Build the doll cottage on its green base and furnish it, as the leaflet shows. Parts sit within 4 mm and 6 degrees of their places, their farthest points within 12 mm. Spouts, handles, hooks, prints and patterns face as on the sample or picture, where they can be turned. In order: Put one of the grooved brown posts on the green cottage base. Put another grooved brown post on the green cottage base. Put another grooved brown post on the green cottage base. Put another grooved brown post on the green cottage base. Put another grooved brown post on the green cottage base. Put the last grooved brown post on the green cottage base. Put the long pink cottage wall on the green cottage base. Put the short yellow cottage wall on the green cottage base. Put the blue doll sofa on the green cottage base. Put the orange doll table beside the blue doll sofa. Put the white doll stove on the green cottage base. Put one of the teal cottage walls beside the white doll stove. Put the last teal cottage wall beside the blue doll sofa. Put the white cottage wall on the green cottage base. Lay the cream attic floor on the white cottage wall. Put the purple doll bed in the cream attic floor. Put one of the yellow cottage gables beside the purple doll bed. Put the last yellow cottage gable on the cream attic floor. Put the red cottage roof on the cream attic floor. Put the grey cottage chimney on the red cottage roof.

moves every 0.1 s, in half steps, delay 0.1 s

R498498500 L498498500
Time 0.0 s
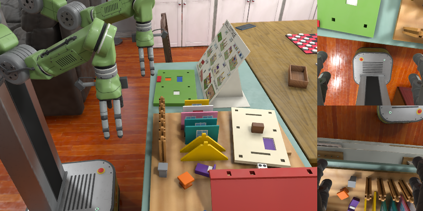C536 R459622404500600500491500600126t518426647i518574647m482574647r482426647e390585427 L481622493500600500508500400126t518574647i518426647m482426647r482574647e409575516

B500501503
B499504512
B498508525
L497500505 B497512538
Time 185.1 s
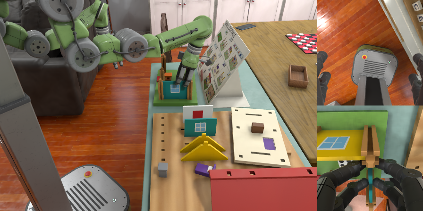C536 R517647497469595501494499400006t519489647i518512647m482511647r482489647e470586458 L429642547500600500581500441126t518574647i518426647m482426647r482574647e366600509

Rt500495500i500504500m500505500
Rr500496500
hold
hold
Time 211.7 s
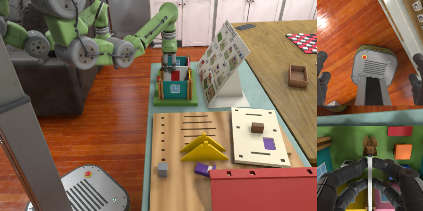C536 R506645525500600501506499600000t518492646i518508646m482507647r482491646e457598467 L429642547500600500581500441126t518574647i518426647m482426647r482574647e366600509

R500516498
R498510498
R498506498
hold
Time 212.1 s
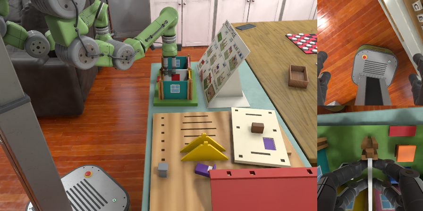C536 R506648525501600501506499600000t518492646i518508646m482507647r482491646e456599467 L429642547500600500581500441126t518574647i518426647m482426647r482574647e366600509

hold
R497504496t500508496i500487494m500487494r500512494
R497502496t500500501i500499500m500499500r500501500
R498500498t500499500i500501500m500501500r500499500
Rt500499500i500502500m500502500r500499500
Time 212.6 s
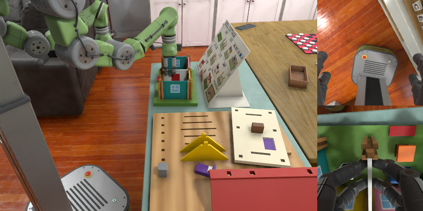C536 R506647525500600501506499600003t518490647i518509647m482509647r482490647e456599467 L429642547500600500581500441126t518574647i518426647m482426647r482574647e366600509

Rt500499499i500502500m500502500r500499500
Rt500498499i500502499m500502499r500498499
Rt500494500i500506500m500507500r500494500
Rt500495500i500505500m500506500
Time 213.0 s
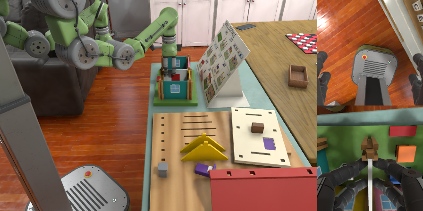C536 R506648525500600501506499600009t518488646i518512646m482512647r482487646e456599467 L429642547500600500581500441126t518574647i518426647m482426647r482574647e366600509

Rr500497500
Rr500499500
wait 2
R500492498t500495500i500505500m500505499r500495500
R500482498t500489500i500510500m500510499r500489500
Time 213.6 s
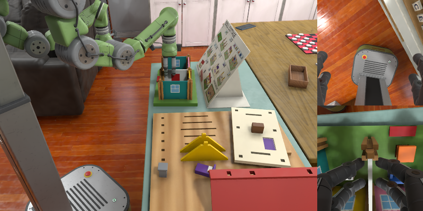C536 R506648525500600501506499600016t518484646i518516647m482516647r482484646e456598467 L429642547500600500581500441126t518574647i518426647m482426647r482574647e366600509

R499462496t500485500i500515500m500515500r500485500
R503446493t500485500i500516500m500516500r500484500
R513450479t500490500
R526462463500500498500
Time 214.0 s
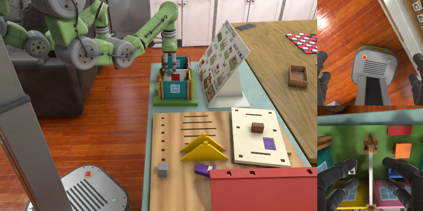C536 R507639524500600501506499600048t518467647i518532647m482532647r482468646e457595467 L429642547500600500581500441126t518574647i518426647m482426647r482574647e366600509

R544480439499502496500
R558492418499504494500
R570498404499504492500
R577498397497504492500
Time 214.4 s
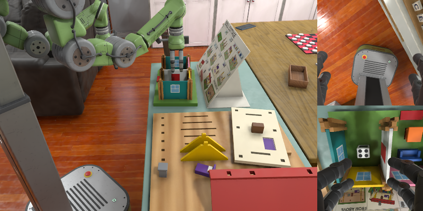C536 R518635510504600501508498600055t518465647i518536647m482536647r482464646e460595460 L429642547500600500581500441126t518574647i518426647m482426647r482574647e366600509

R578498392497506492500e520492462 Le502502502
R578500392499506492500
R579500394498504490500
R579500394496504491500
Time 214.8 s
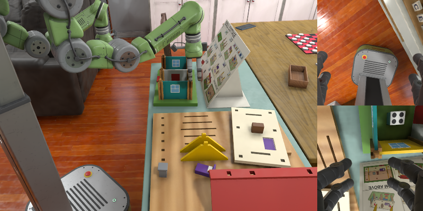C536 R536636486509600500512499599055t518465647i518536647m482536646r482464646e465594451 L429642547500600500581500441126t518574647i518426647m482426647r482574647e366601509

R577498395496506491500
R579498394498506490500
R579498394498504490500
R579498394497504492500
